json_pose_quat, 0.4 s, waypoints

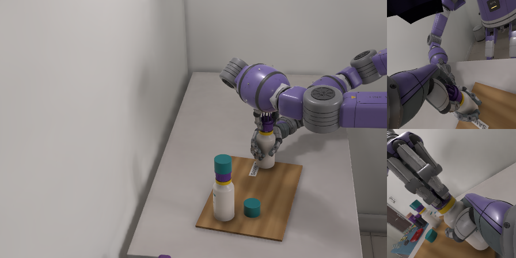R 555 53 82, -12 96 -24, 99 13 1, 15, tips 14 29 123, 21 65 123, 5 53 124, -12 60 120. L 558 17 161, 0 -2 -100, 58 81 -2, 32, tips 16 -23 124, 24 -70 125, 6 -70 125, -10 -43 56. Base. Camera 283 1551 1063, 27 -82 -51, -96 -29 -4
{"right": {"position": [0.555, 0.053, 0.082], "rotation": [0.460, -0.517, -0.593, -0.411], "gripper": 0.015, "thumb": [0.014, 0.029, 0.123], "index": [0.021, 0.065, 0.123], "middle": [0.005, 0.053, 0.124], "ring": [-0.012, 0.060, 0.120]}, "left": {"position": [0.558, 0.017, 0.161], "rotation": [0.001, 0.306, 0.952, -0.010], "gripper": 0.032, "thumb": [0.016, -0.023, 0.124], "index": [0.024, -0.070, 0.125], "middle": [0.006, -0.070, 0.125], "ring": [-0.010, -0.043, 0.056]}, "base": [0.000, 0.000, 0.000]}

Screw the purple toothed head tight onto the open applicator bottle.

{"right": {"position": [0.553, 0.053, 0.081], "rotation": [0.469, -0.508, -0.601, -0.400], "gripper": 0.000, "thumb": [0.017, 0.046, 0.118], "index": [0.020, 0.060, 0.123], "middle": [0.004, 0.048, 0.122], "ring": [-0.012, 0.058, 0.120]}, "left": {"position": [0.558, 0.018, 0.162], "rotation": [0.000, 0.418, 0.909, 0.000], "gripper": 0.017, "thumb": [0.017, -0.045, 0.118], "index": [0.023, -0.059, 0.123], "middle": [0.006, -0.059, 0.121], "ring": [-0.010, -0.042, 0.056]}}
